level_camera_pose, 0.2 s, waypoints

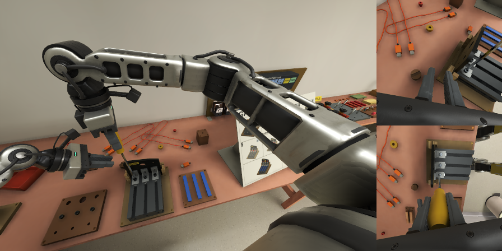R -206 267 245, 0 100 -1, 49 -1 -87, 25. L -297 406 273, 58 70 42, 58 1 -81, 18. Base. Camera 537, 0 64 76, 100 0 0
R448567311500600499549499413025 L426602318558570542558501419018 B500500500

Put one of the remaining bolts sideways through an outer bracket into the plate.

R448565310500600499549499413015 L424602317558569543553508415024
